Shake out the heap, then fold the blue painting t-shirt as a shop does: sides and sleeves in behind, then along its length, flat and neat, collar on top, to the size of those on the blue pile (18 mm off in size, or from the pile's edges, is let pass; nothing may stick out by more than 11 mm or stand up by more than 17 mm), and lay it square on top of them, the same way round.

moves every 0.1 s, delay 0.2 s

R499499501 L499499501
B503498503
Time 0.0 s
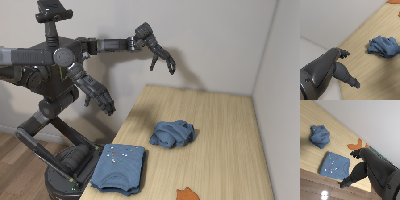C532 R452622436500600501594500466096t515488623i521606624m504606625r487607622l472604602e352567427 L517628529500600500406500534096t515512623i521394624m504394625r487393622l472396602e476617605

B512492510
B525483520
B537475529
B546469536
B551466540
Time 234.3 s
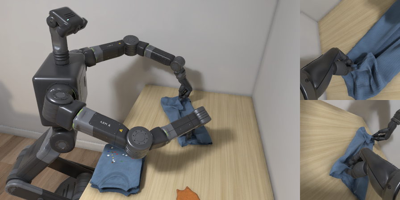C532 R547691471507600502469500595003t515533625i522550626m504551626r487548622l472549609e490642406 L548682547466594501406466503000t514460625i522447626m505450625r487453621l473452610e472610580

Rt506542479
Ri497476488
hold
hold
hold
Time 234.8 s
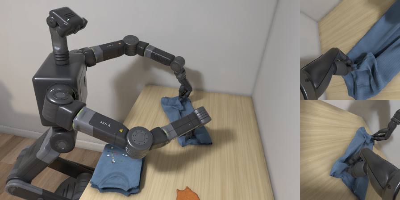C532 R547691471507600502469500595002t516535625i522552626m507553626r487548622l472549609e490642406 L548682547466594501406466503000t514460625i522447626m505450625r487453621l473452610e472610580

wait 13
R498498499
R497497498
R496495497500501500500
R496492496500502500500
R496489497500502500500
R496489497500502500500
R496491498
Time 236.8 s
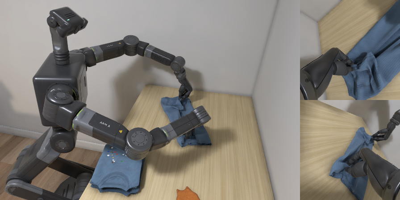C532 R546689470506600502471500596001t516536625i522552626m507553627r487547622l472549609e489642404 L548682547466594501406466503000t514460625i522447626m505450625r487453621l473452610e472610580

R497493498
R498495499
hold
hold
hold
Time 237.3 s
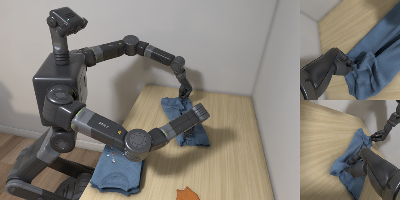C532 R545686469506600502472500596001t516536625i522552626m507553627r487547622l472549609e489641401 L548682547466594501406466503000t514460625i522447626m505450625r487453621l473452610e472610580

hold
R500501500500501500500
R500503500500502501500
R501505500500503501500
R501506501500503501500
R502507501499503501500
R502507501499503501500
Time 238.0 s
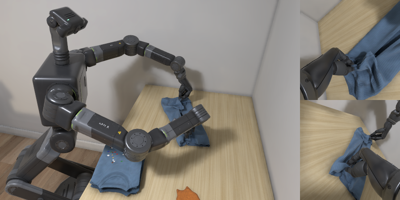C532 R545688469505600502476500597001t516536625i522552626m507553627r487547622l472549609e489642402 L548682547466594501406466503000t514460625i522447626m505450625r487453621l473452610e472610580

R501506501500503501500
R500504501
R500502500
hold
hold
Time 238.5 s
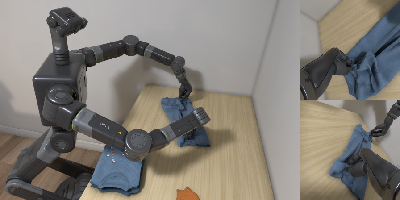C532 R546690470504600501479500598001t515536625i522552626m507553627r487547622l472549609e489643403 L548682547466594501406466503000t514460625i522447626m505450625r487453621l473452610e472610580

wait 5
R499501500
hold
hold
hold
R499500499t504535483i497479491m498488494r500502500l500502500
R499500497t501515493i499496497m497500497r500508500l498511502
R500500496t500490500i499515500m498515499r498526502l499523501
R500500496t500481500i499521499m498519499r499528501l501523500
R500500496t500478500i499520498m499519499r501518499l502512499
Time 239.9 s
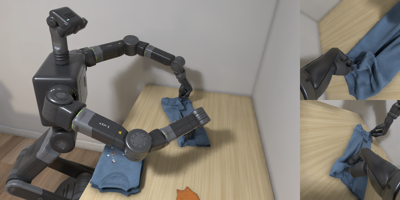C532 R546691470504600501479500598002t515537625i522554627m506554626r487550622l471552610e489643403 L548682547466594501406466503000t514460625i522447626m505450625r487453621l473452610e472610580

R500499496t500483499i499516498m499510500l502508499
R500499496t500489499i500510498m500503500
R500499496i500504500
R500499496t500504500r500498500l500500499
R500500496t501516499i500495501m500498499r500497500l500498500
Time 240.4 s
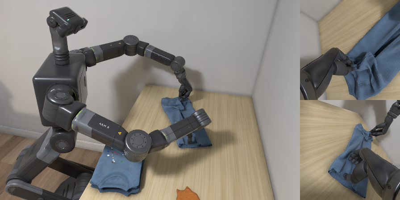C532 R547691468504600501479500598049t515514623i520579624m504576625r488576622l473576610e489643403 L548682547466594501406466503000t514460625i522447626m505450625r487453621l473452610e472610580

R500500496t502528496i500488500m500495499
R500501496t503535490i500482498m500492498
R500501496t502522494i500487498m500492499r500497500l500497500
R500502496t500505500i500494499r500494500l500494500
Rt499493504i500499500m500497500r500493500l500492500
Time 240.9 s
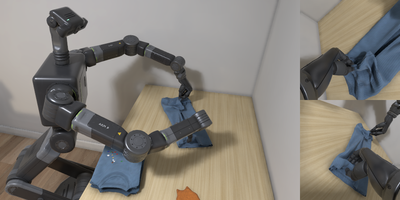C532 R547691466504600501479500598016t517539620i520569624m504571624r488573622l473575610e488643402 L548682547466594501406466503000t514460625i522447626m505450625r487453621l473452610e472610580

R499501497t498491505i500500501m500498501r500494500
R499501498t499492503r500496500l500496500
Rt499493502i500500501r500497500l500497500
Rm500498500r500497500
Rt500496501i500501500m500499500
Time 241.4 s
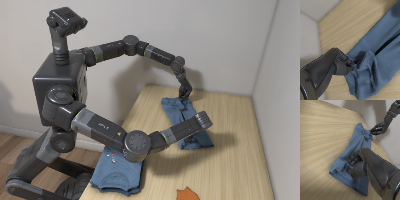C532 R548692465504600502479499598012t516539622i521567625m504566625r488565622l473567610e488643402 L548682547466594501406466503000t514460625i522447626m505450625r487453621l473452610e472610580

Rt500496501
hold
Rt500496501i500502500
hold
R499500499t500496502i501502501m500501501r500502500l500501500
R499497499499501501500t500491502i501505501m500506501r499507500l499506500
R499492499t500486501i500508501m500510500r500510500l500511500
R499487500499500501500t500486500i500508500m500510500r500511500l500512500
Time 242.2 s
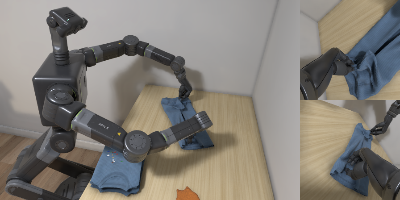C532 R548692465504600501479499598019t515533623i521568625m504565625r488562622l473565610e488643402 L548682547466594501406466503000t514460625i522447626m505450625r487453621l473452610e472610580

R499483500499500501500t500490500i500505500m500507500r500509500l500509499 L497496500
R499482500499501501500r500506500 L496493499
R498483497t500499500m500501500l500502500 L494488498500500499500
R497483494500502501500 L492484496
R496484490500503501500 L489481496500499498500
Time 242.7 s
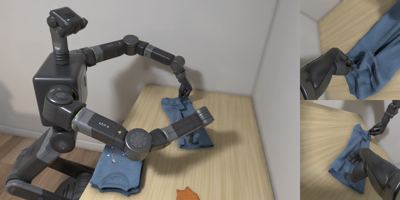C532 R548685464501600499481501598046t515516624i521577625m504577625r488577622l472579609e489640401 L548681547466594501406466503000t514460625i522447626m505450625r487453621l473452610e471609581

R495485487500503501500 L486480495500499498500
R494487484500502500500 L484480495500499498500
R494488484500502500500 L483481494500499498500
R494491485500502501500 L481482494500499498500
R495494488 L480483494500499498500e488485510
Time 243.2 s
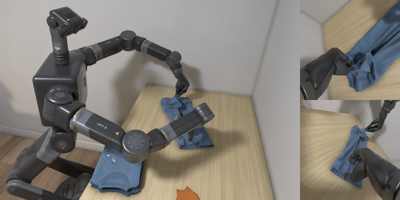C532 R546679459500600499484501599045t515517624i521577625m504577625r488578622l472580609e488638396 L543673545469595501405469502000t514460625i522447626m505450625r487453621l473452610e467604585

R496496492500501500500 L479485494500499498500
L478487494500499498500
L476491494500499498500
L476492493500499498500
L476493493500499498500
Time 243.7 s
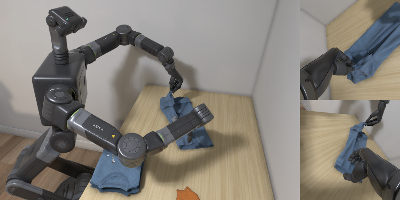C532 R544676454500600499487501599045t515517624i521577625m504577625r488578622l472580609e485637391 L532665542473596501404473500000t514460625i522447626m505450625r487453621l473452610e460596592

L475495493500499498500
L474496494500499498500e489494508
L475498495500499498500e490495507
L475500495500499499500e491495506
L476502495e492499507
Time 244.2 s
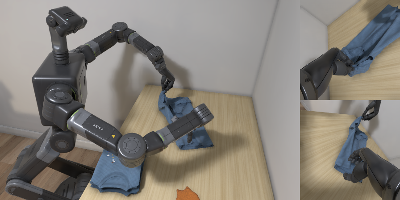C532 R544676454500600499487501599045t515517624i521577625m504577625r488578622l472580609e486637391 L521663538477597500403477498000t514460625i522447626m505450625r487453621l473452610e455594596

L476504496e493500506
L478507497500500500500
L482506498
L486505498
L491503499
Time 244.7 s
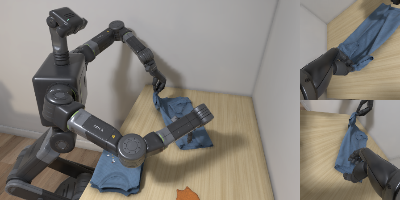C532 R544676454500600499487501599045t515517624i521577625m504577625r488578622l472580609e486638391 L509665536479598500402479497000t514460625i522447626m505450625r487453621l473452610e451593599

L496501499
hold
hold
L499499500
hold
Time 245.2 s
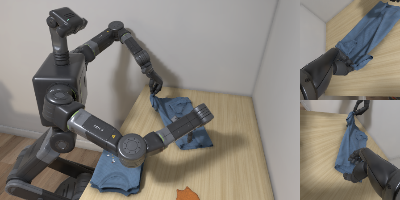C532 R544676454500600499487501599045t515517624i521577625m504577625r488578622l472580609e486637391 L506666536478598500402478497000t514460625i522447626m505450625r487453621l473452610e450594600

Rt500503500i500497500m500497500r500497500l500498500
R499498502498502501500t500505500i500495500m500495500r500495500l500496500
R499497505497505501500t500505500i500495500m500495500r500495500l500496500 L499498500500500499500
R498495509495508501500t500501500i500499500m500499500r500496500l500495500
R498495511493511501500t500510498i500495499m500498499e504491503 L499497501
R498495514491513502500t500501500i500498500m500498500l500499500 L500497500
R498495515491515502500t500505499i500497500m500498500l500499500 L500497500
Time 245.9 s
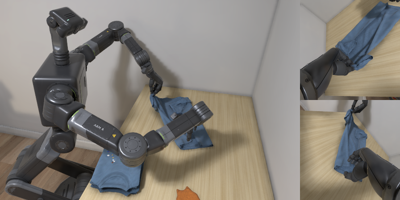C532 R544675456498600495493505600036t515521624i521572625m504572625r488572622l472575609e486637392 L506666536479598500402479497000t514460625i522447626m505450625r487453621l473452610e450594600

R497496516491515502500t501513497i500493499m500495499 L500497500
R498496516491515502500t500498500i500501500m500499500
R498498517490515502500m500501501 L499496500
R498498517490515502500t499491502m500502501 L499496500
R498499517490515502500 L500496500
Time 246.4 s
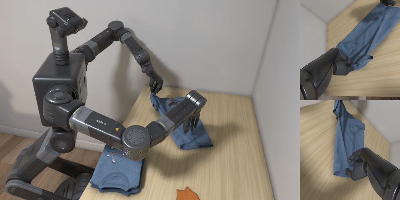C532 R543674462492598480517521596020t516532622i521566624m504568624r488571622l472573609e489632396 L506665536479598500402479497000t514460625i522447626m505450625r487453621l473452610e449594600

R498498516490515502500 L500497501500499500500
R498499517490515502500 L500497500
R498499517491515502500 L500497500
R498500517491515504500 L499497500
R498501517491514505500 L499497500
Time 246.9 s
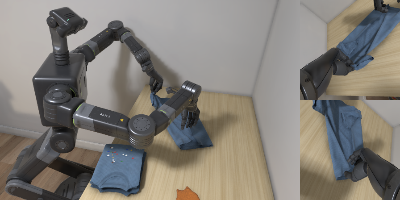C532 R542673471481592467540538583032t515523624i521570625m504570625r488571622l472573609e494628407 L506664536479598500402479496000t514460625i522447626m505450625r487453621l473452610e449593600

R498504517491514506500 L500496500500500499500
R499509518491514508500
R499513517492513508500 L500496499
R499515518492513508500
R498516516492512507500 L499496499
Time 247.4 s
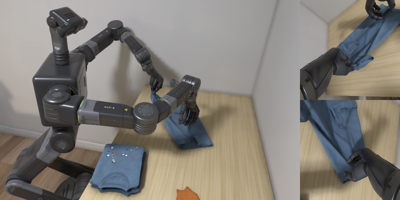C532 R541675479463584460555555563032t515523624i521570625m504570625r488571622l472573609e496626423 L507663537480598500402480496000t514460625i522447626m505450625r487453621l473452610e449593601

R498515514493511507500 L499497500
R498513511494509505500 L499497500
R498509507496506503500
R499504503498503501500
L500498498
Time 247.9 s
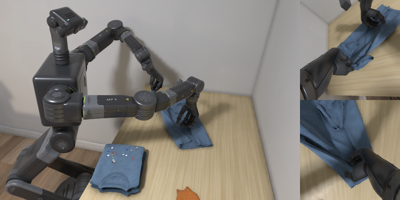C532 R540683487444572459558569543032t515523624i521570625m504570625r488571622l472573609e494627446 L507662537480598500402480496000t514460625i522447626m505450625r487453621l473452610e449593601

R499499499500500500500
hold
hold
hold
hold
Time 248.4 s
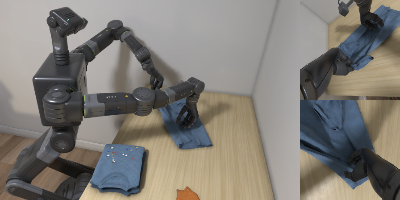C532 R540684489442570460558571540032t515523624i521570625m504570625r488571622l472573609e493626451 L507662537480598500402480496000t514460625i522447626m505450625r487453621l473452610e449593601

hold
R498499497 L499499498
hold
hold
L499498498
hold
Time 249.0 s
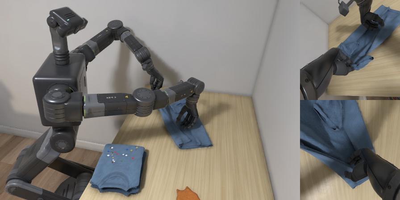C532 R540684488442571460558571540032t515523624i521570625m504570625r488571622l472573609e493627450 L507662536480598500402480496000t514460625i522447626m505450625r487453621l473452610e449593600

hold
L499499499
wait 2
R498499501
R497499504
R495499507501500499500
R494499508
R493500508501500499500
R492501510501500499500
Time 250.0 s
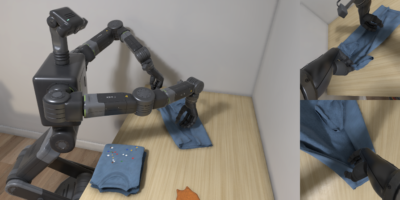C532 R539684491442571460558570541032t515523624i521570625m504570625r488571622l472573609e493627450 L507662536480598500402480497000t514460625i522447626m505450625r487453621l473452610e449593600

R492501509
R491501509501500499500
R491501508501500498500
R490502507e501500495
R489502507501500499500
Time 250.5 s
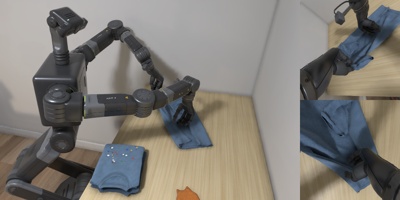C532 R536685495443572461559569542032t515523624i521570625m504570625r488571622l472573609e493628450 L507662536480598500402480496000t514460625i522447626m505450625r487453621l473452610e449593600

R489502507501500499500
R489503505
R489502503
R489501498
R488499494
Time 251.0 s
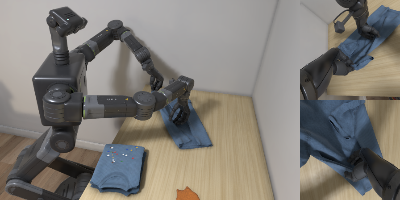C532 R531687499445574461561567542032t515523624i521570625m504570625r488571622l472573609e494630446 L507662536480598500402480497000t514460625i522447626m505450625r487453621l473452610e449593600

R488498491501501500500
R488498490
R490497490500502500500
R493495491500502500500
R496493492500503500500
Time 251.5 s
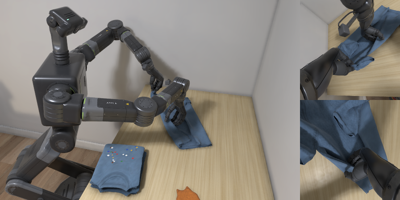C532 R525687496445574462561567542032t515523624i521570625m504570626r488571622l472573609e495632437 L507662536480598500402480497000t514460625i522447626m505450625r487453621l473452610e449593600

R498492493
R499492494500502500500
R499493496
R500495497
hold
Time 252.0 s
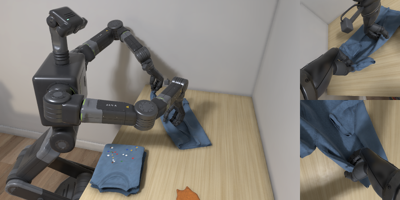C532 R524684493444575464563567540032t515523624i521571625m504570626r488571622l472573609e496631433 L507662536480598500402480497000t514460625i522447626m505450625r487453621l473452610e449593600

hold
hold
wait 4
R500499496500501500500
R500499493
R502498489500501500500
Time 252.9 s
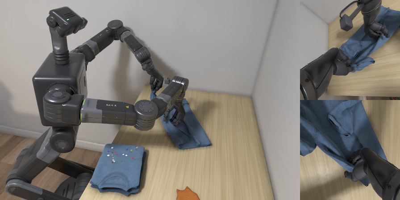C532 R524684493443574464563567540032t515523624i521571625m504570626r488571622l472573609e496631433 L507662536480598500402480496000t514460625i522447626m505450625r487453621l473452610e449593600

R503498487500501500500
R504498484
R504498483500502500500
R505497482
R506497482500502500500
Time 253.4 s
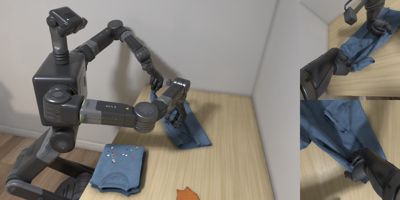C532 R526683488443574465564567538032t515523624i521571625m504570626r488571622l472573609e496631429 L507662536480598500402480497000t514460625i522447626m505450625r487453621l473452610e449593600

R506497483500502500500
R506498483500502500500
R506498483500502500500
R507498482500502500500e500496490
R507497483500502500500e500495491
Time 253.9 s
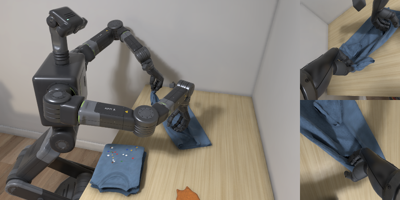C532 R529682480441574467565567536032t515523624i521571625m504570626r488571622l472573609e496631422 L507662536480598500402480497000t514460625i522447626m505450625r487453621l473452610e449593600

R508497484500503500500
R507498485
R507498487500502500500
R505498489
R503498492500501500500
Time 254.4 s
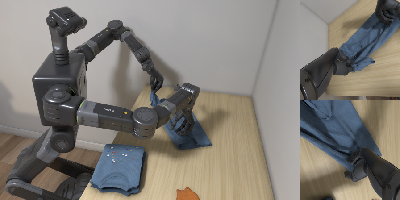C532 R533682471440574470566567533032t515523624i521571625m504570625r488571622l472573609e495629417 L507662536480598500402480496000t514460625i522447626m505450625r487453621l473452610e449593600

R501498495
hold
hold
hold
hold
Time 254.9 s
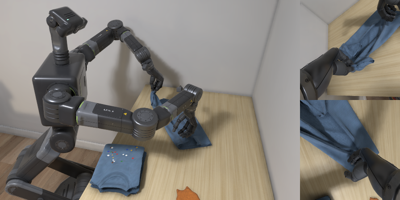C532 R535681469439574471567567532032t515523624i521571625m504570625r488571622l472573609e495629416 L507662536480598500402480496000t514460625i522447626m505450625r487453621l473452610e449593600

hold
R499500501
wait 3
R501496498501500498500t500497500i500503500m500503500r500503500l500503500
R502493497502500497500t500493500i500507500m500507500r500507500l500507500
R503490496503499495500r500506500
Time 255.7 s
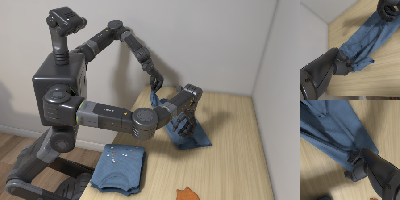C532 R535682469440574471567567533032t515523624i521571625m504570625r488571622l472573609e495629417 L507662536480598500402480496000t514460625i522447626m505450625r487453621l473452610e449593600

R504488495503498493500
R505486493504498492500 L496501499
R506484493504498492500 L492503498500499500500
R506484493505498492500 L487506497
R506484494505498491500 L484509497500499500500
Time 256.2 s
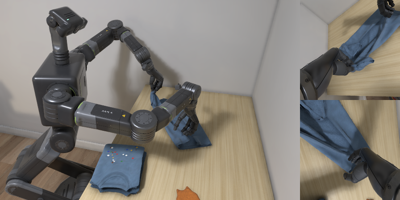C532 R538677467449582474572558538046t515516624i521577625m504577626r488578622l472579609e495627411 L506662536480598500402480496000t514460625i522447626m505450625r487453621l473452610e449593600

R505486494504498492500 L483512497499498500500
R505487494503498493500 L483514496499498501500
R504490495503499495500 L483516495500498501500e503504499
R503492497502499496500 L484517495e504503498
L485518494500499500500
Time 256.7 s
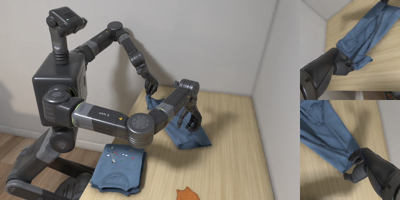C532 R541670464461589478578545544046t515516624i521577625m504577626r488578622l472579609e493625403 L498668534479598498402479494000t514460625i522447626m505450625r487453621l473452610e448595602

R500497499501500499500 L486519494
L487520495500499500500
L489520496
L491519496
L493518496
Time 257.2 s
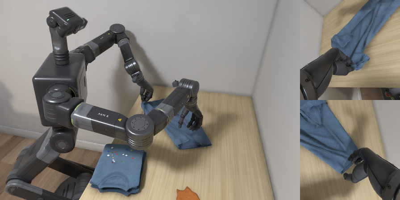C532 R542669464464591480579542545046t515516624i521577625m504577626r488578622l472579609e492625401 L492678532479598498403479492000t514460625i522447626m505450625r487453621l473452610e450599601

L495514497
L497510498
hold
hold
L499499500
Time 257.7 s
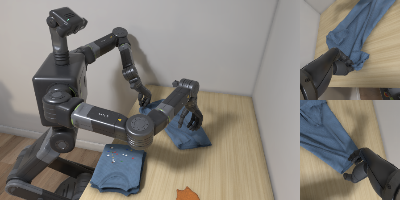C532 R542669464463591480579542545046t515516624i521577625m504577626r488578622l472579609e492625401 L489686531479598498403479492000t514460625i522447626m505450625r487453621l473452610e453604600

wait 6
R499500501501499498500t500503500m500499500r500498500l501498500 L500499500
R499502503502498497500t501509499i500497500m500498499e499499497 L501498500
R500505505503497495500t500503500i500499500m500499500 L502498500
R501507506504496494500t500507499i500496500m500497500 L502497499
R501511506505495492500t500496500i500499500m500499500 L502497499
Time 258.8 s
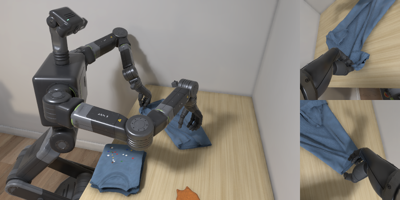C532 R542670465466592481579539547039t515522624i521576625m504576625r488576622l473578609e492625400 L490686531479598498403479492000t514460625i522447626m505450625r487453621l473452610e453604600

R501512506506494491500 L503496498
R500514506506494491500t500495501m500501500 L503497498
R499516504506494492500 L503497498
R499517502506494492500 L503497499
R498518501506494491500 L503496499e502494497
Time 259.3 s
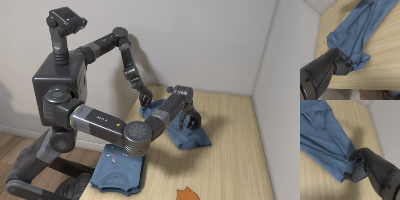C532 R544676468480597486579525557041t515519624i521575625m504575625r488576622l473578609e490630396 L491685530479598498403479492000t514460625i522447626m505450625r487453621l473452610e454603600

R498519500506495492500 L503496499e502496497
R498518499505495493500 L503497499e502496497
R499515499504496495500 Le501500499
R499510499503497496500 L501498500
R498508499
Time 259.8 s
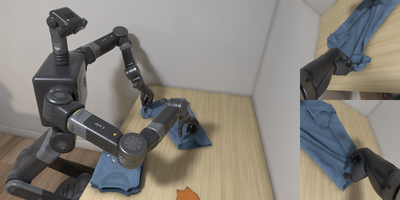C532 R544686469495600495574507566042t515518625i521575625m504575625r488576622l473578609e484638389 L494684530479598498403479492000t514460625i522447626m505450625r487453621l473452610e455601599

hold
R499499500501500500500
hold
R499499500
R499500500
